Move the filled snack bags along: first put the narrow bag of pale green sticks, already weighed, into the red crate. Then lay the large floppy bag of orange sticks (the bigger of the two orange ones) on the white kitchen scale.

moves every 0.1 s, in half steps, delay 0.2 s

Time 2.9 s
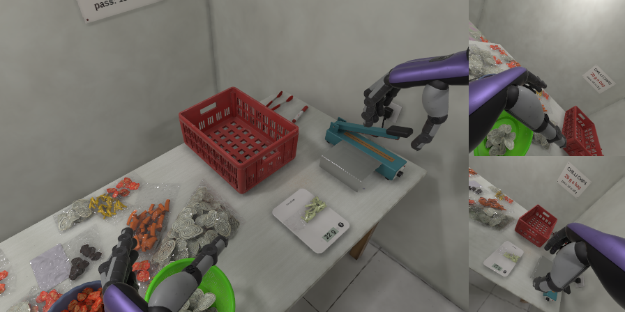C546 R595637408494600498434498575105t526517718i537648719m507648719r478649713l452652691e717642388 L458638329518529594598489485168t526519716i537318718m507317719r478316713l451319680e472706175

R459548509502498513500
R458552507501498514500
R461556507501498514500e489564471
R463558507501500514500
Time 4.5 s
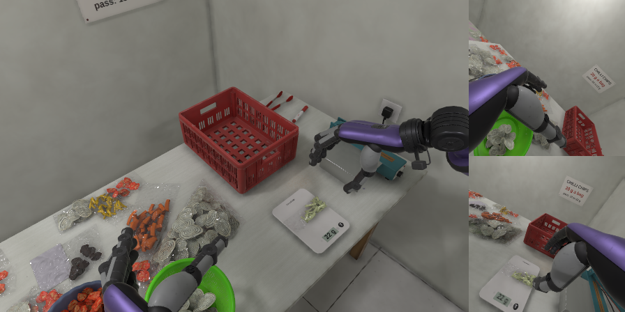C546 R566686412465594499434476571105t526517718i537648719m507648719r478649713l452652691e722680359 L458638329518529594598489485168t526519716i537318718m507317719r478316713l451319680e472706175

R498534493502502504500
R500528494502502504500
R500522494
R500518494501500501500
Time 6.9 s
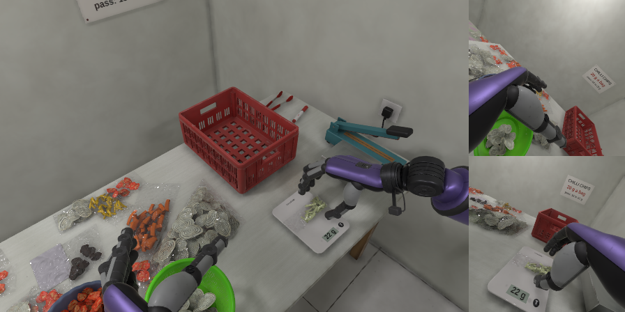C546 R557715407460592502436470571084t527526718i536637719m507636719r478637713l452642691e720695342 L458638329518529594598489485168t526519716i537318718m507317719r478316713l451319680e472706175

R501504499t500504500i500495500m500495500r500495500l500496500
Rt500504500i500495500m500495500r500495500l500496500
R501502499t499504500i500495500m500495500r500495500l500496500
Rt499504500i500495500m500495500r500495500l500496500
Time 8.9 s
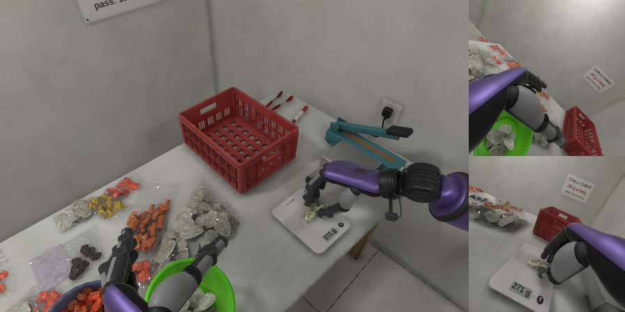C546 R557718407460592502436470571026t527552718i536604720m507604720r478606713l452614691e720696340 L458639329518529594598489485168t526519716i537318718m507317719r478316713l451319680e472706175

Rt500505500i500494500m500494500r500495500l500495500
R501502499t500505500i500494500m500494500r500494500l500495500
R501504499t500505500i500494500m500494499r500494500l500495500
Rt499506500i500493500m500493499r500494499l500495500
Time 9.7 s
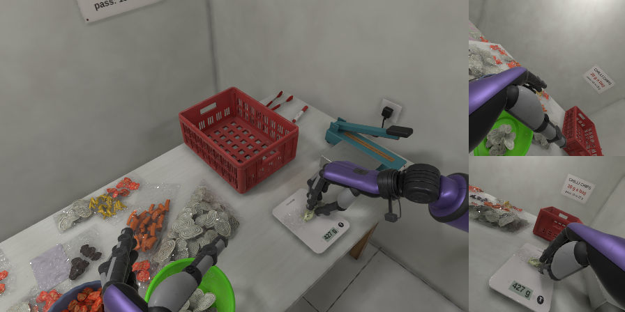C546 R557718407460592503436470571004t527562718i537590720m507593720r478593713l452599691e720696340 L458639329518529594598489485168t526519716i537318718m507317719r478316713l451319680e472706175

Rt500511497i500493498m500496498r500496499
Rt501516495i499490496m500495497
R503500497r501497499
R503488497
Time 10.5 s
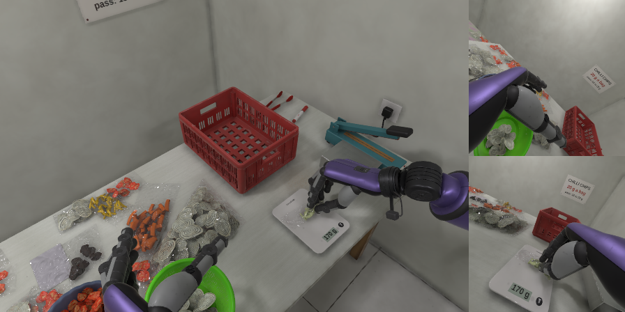C546 R557713407460591503437470571000t527566717i537590720m507590719r479588713l452591691e719696342 L458639329518528594598489485168t526519716i537318718m507317719r478316713l451319680e472706175

R497430506
R496440504
R497456503
R499478501
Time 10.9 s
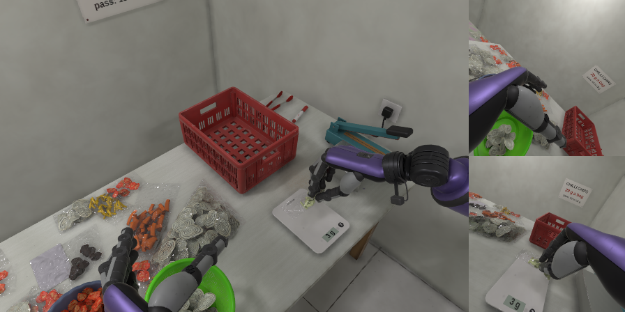C546 R556699408460592503437470571000t526566717i537590720m507590719r479588713l452591691e715692349 L458638329518528594598489485168t526519716i537318718m507317719r478316713l451319680e472706175

hold
hold
hold
hold
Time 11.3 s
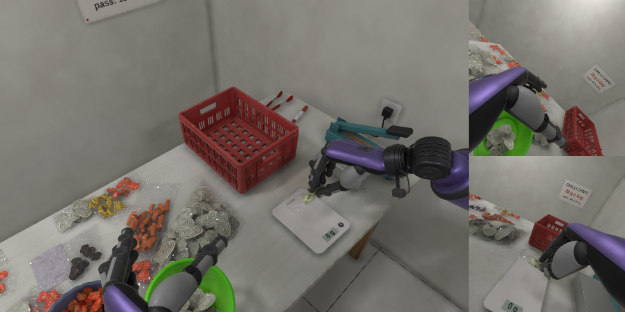C546 R555696409460592502436470571000t526566717i537590720m507590719r479588713l452591691e714691351 L458639329518529594598489485168t526519716i537318718m507317719r478316713l451319680e472706175

hold
hold
R488484513503498500500
R474466531504496498500
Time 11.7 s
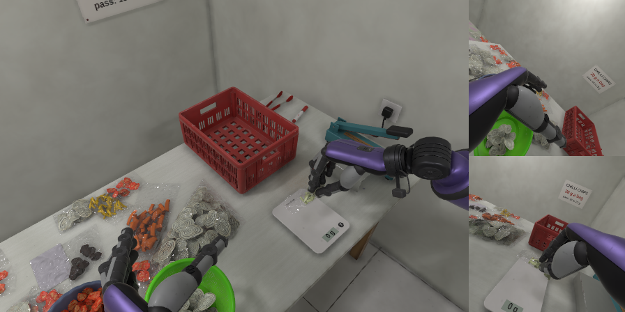C546 R555696409460592502436470571000t526566717i537590720m507590719r479588713l452591691e715691351 L458639329518529594598489485168t526519716i537318718m507317719r478316713l451319680e472706175

R460448550507494495500
R453436557508492494500
R449428562511490494500
R447426563513490495500
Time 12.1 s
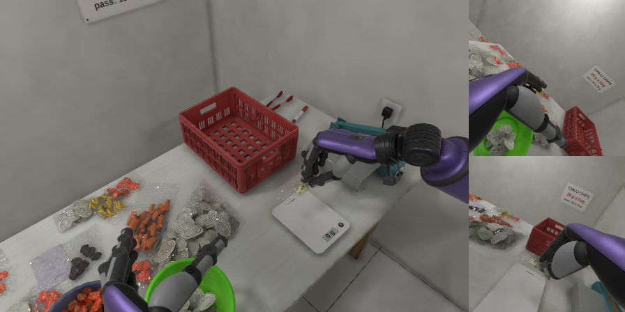C546 R548688418463593504432470567000t526566718i537590720m507590719r479588712l452591691e704686363 L458639329518529594598489485168t526519716i537318718m507317719r478316713l451319680e472706175

R447428563514490497500
R447428563515490498500 L501498499
R445430566515490498500
R443434567515490498500
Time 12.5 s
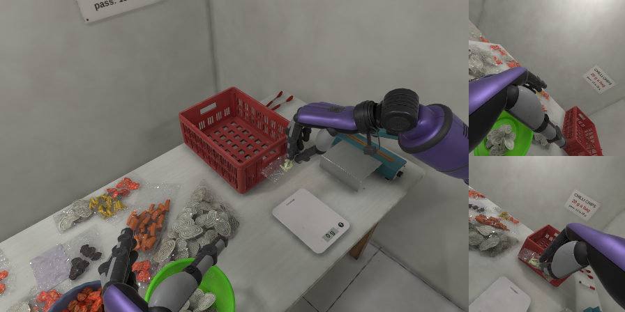C546 R535672434470595510423470557000t527565718i537590720m507590719r479588712l452591691e688675377 L458638329517529594598489485168t526519716i537318718m507317719r478316713l451319680e472706175

R442442569518490498500
R441448570518490498500
R438456573517490499500
R435468576517490499500
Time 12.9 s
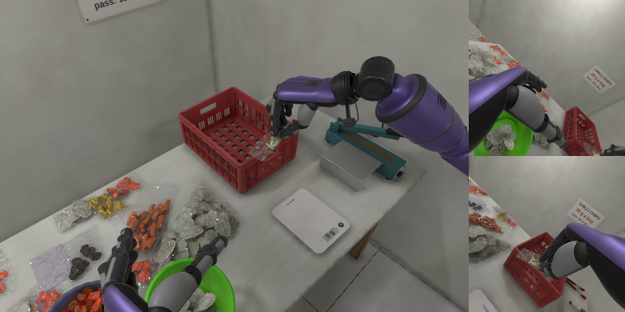C546 R524662448475596515417470548000t526566718i537590720m507590719r479588712l452591691e671662387 L458638329517529594598489485168t526519716i537318718m507317719r478316713l451319680e472706175

R437490578517490499500
R437510578518492501500
R441536570517494502500
R447556563517494502500
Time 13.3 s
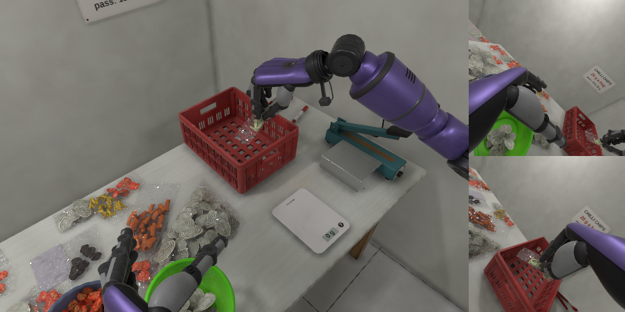C546 R510660466479596521411473537000t526566718i537590720m507590719r479588712l452591691e655651392 L458638329517529594598489485168t526519716i537318718m507317719r478316713l451319680e472706175

R456574554516496504500
R464584545514498505500
R470594535
R476598532
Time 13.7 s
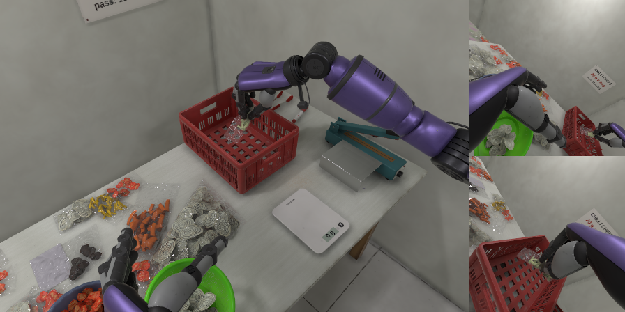C546 R500675478480595525408473530000t526566718i537590720m507590719r479588712l452591691e644650391 L458639329518529594598489485168t526519716i537318718m507317719r478316713l451319680e472706175

R480602525
R484602520
R488596513
R492588512
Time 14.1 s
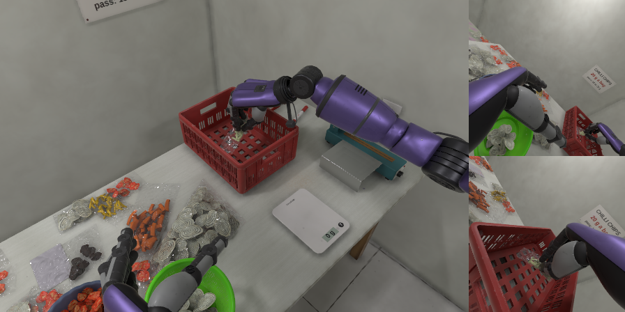C546 R494696485479594526409472529000t526566718i537590720m507590719r479588712l452591691e638654387 L458639329518529594598489485168t526519716i537318718m507317719r478316713l451319680e472706175

R495574506
R497560503
R499542501
R500528500
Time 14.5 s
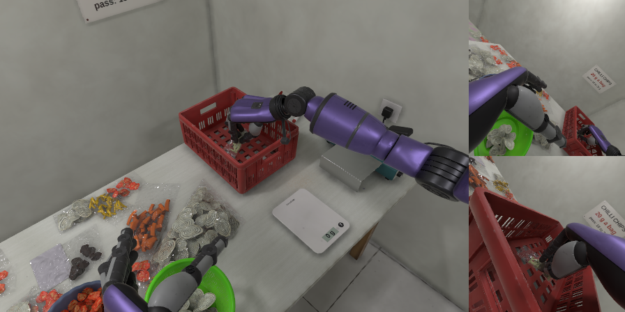C546 R492713488478594527409471530000t526566718i537590720m507590719r479588712l452591691e634658383 L458639329518529594598489485168t526519716i537318718m507317719r478316713l451319680e472706175

R503514497
Ri499490497
hold
hold
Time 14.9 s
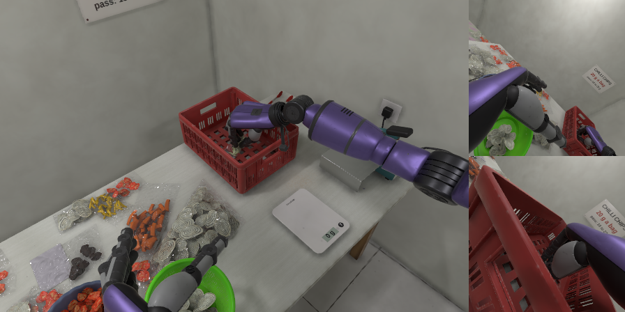C546 R492717488478593528410470530000t526565718i537590720m507590719r479588712l452591691e633660382 L458638329518529594598489485168t526519716i537318718m507317719r478316713l451319680e472706175

Rm500496499
hold
Rt502511497i500494498m500500499r499503500l499503501
Rt501491500i501520504m500521503r499513502l497519504
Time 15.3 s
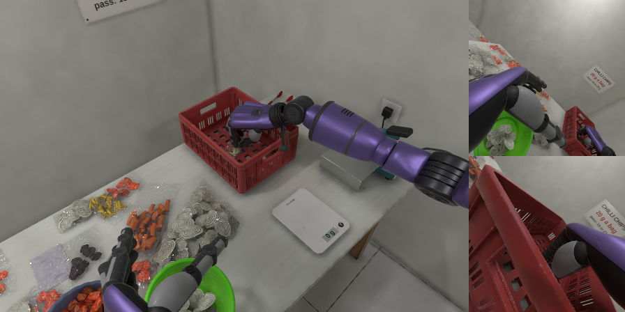C546 R492717488478593529410469530000t525565718i537589720m507589719r479588712l452591691e633660382 L458639329518529594598489485168t526519716i537318718m507317719r478316713l451319680e472706175

Rt501463501i501546503m500543503r499544503l499537504
Rt500450501i499557499m501554500r499558500l499546500
Rt500462500i499538496r501543498l502537497
R503498497t500479499l502524496
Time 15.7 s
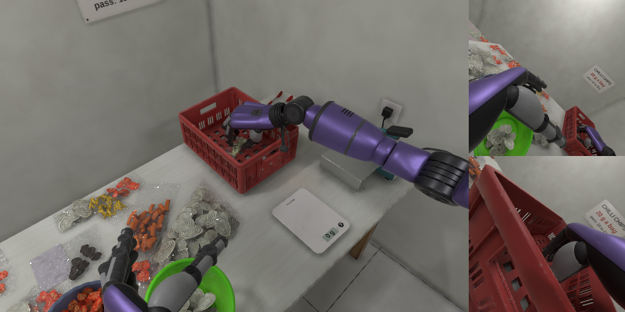C546 R492717488478593529410469530072t526534719i538633723m507632722r477632715l450630696e633660382 L458639329518529594598489485168t526519716i537318718m507317719r478316713l451319680e472706175

Rt500486499i500504499m500505499l502511497
Rt501487499
Rt501488499r500501500
hold
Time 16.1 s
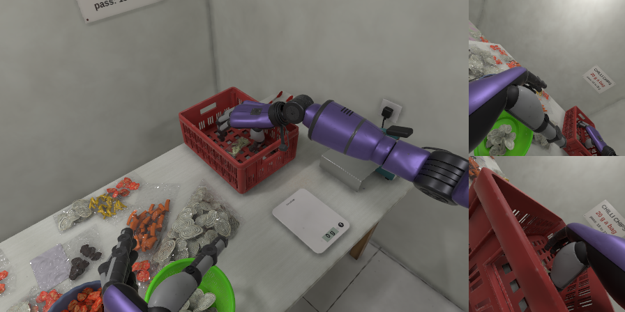C546 R491716488478593528409470530108t525515718i537649720m507650719r478650713l452654691e633659382 L458639329518529594598489485168t526519716i537318718m507317719r478316713l451319680e472706175

hold
Rt502494500
R506500497
R504486496t502495500
R503468494
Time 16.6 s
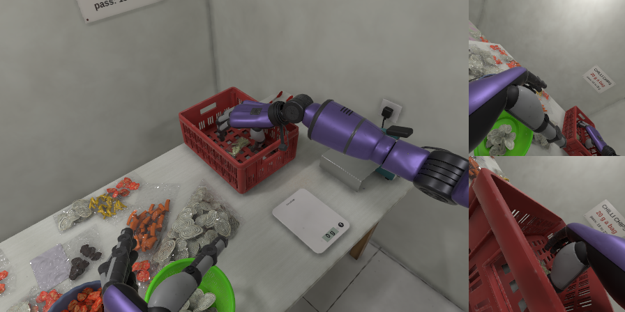C546 R492716488479593528409470530112t525512717i537649720m507650719r478651713l452654691e633659382 L458638329518528594598489485168t526519716i537318718m507317719r478316713l451319680e472706175

R501446493t500503500
R498428490t499505501
R489414482t499506501
R479404475e467454513
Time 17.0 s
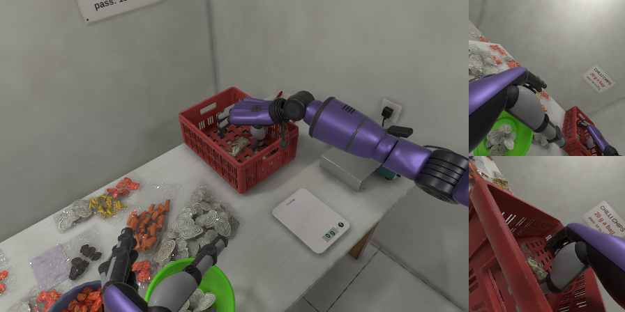C546 R492709488478593529410469530115t527509717i537649720m507650719r478651713l452654691e635658384 L458638329518528594598489485168t526519716i537318718m507317719r478316713l451319680e472706175

R472400466
R467404456500498497500
R457414444499496499500
R449426437500494500500
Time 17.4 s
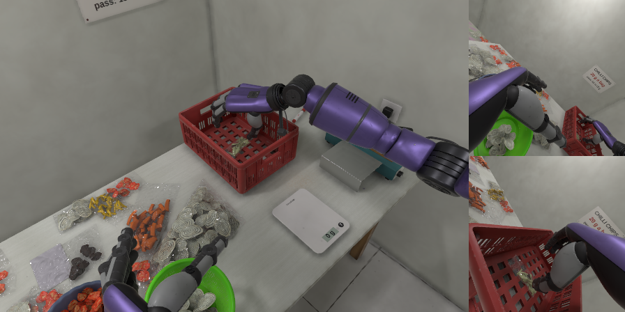C546 R486687481478593529410469530110t526514718i537649720m507650719r478651713l452654691e634653386 L458638329518528594598489485168t526519716i537318718m507317719r478316713l451319680e472706175

R443438429499490501500
R440446423500488503500
R442458422500488503500
R437468418499488504500
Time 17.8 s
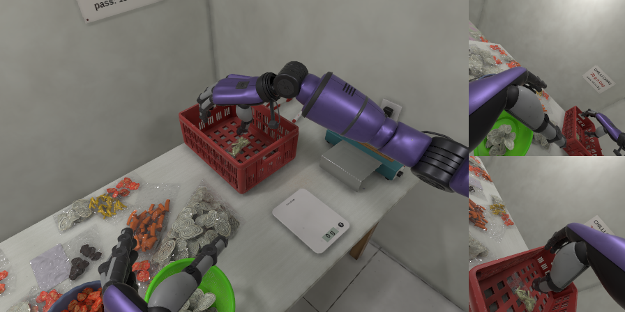C546 R476675469476593528409468526110t526514718i537649720m507650719r478651713l452654691e627649385 L458639329518528594598489485168t526519716i537318718m507317719r478316713l451319680e472706175

R436478419499488504500
R434484418499486504500
R436490416499486504500
R434496415499486504500
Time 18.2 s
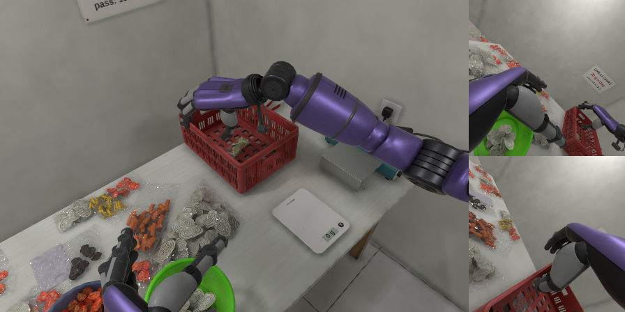C546 R461669452471592526408466518110t526514718i537649720m507650719r478651713l452654691e619649382 L458639329518529594598489485168t526519716i537318718m507317719r478316713l451319680e472706175

R436506416500486506500
R436512416499488507500e451500468
R437518418499488507500
R439518419500486506500
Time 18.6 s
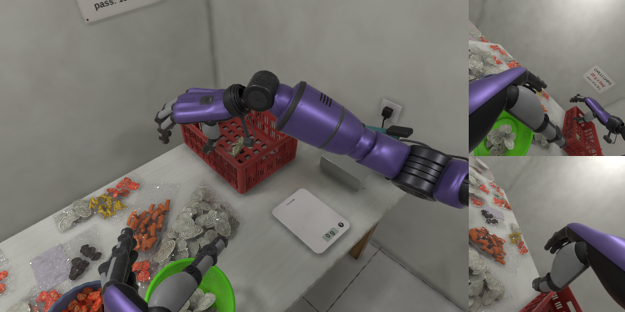C546 R446670434467592523407464508110t526514718i537649720m507650719r478651713l452654691e610650376 L458639329518529594598489485168t526519716i537318718m507317719r478316713l451319680e472706175

R438524416500486506500
R440532420500488506500
R440538423500490508500
R443544426500490508500
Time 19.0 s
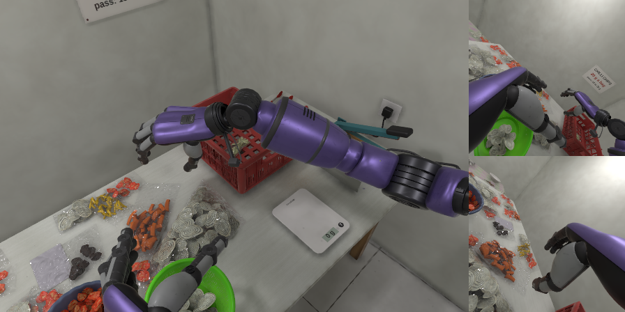C546 R432675417463591519407462499110t526514718i537649720m507650719r478651713l452654691e601651369 L458638329518529594598489485168t526519716i537318718m507317719r478316713l451319680e472706175

R449550429500490506500
R456552438500492506500e460492469
R470546453500494506500e474484487
R485532475500496506500e481486494
